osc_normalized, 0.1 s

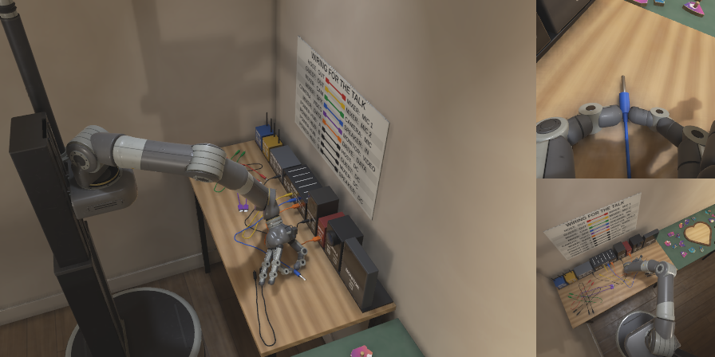R 627 -320 10, 13 -73 -67, -94 -30 14, 6, tips 0 -16 158, 30 122 159, 0 13 160, -30 125 156. Base. Camera 155 -1349 1382, 26 72 -64, 94 -35 -1

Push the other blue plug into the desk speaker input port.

[0.000, 0.000, 0.000, 0.000, 0.000, 0.000, 1.00, 0.000, 0.000, 0.000, 0.000, -0.006, 0.002, 0.000, -0.008, -0.008, 0.000, -0.006, 0.004, 0.000, 0.000, 0.000]
